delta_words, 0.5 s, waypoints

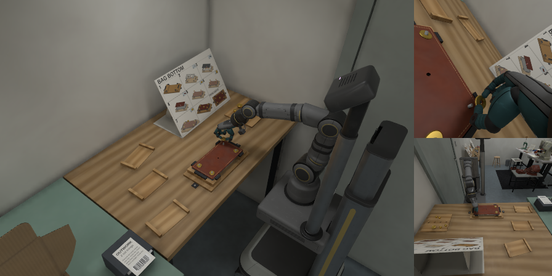R 84 938 1090, 0 100 1, -92 0 39, 8, tips 14 24 91, 15 52 91, 6 37 55. Base. Camera 1006, 1 65 76, 100 -1 0

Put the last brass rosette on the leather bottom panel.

R down 12 near 1 tipaway 0 close 4t500502499i500496498m500500500
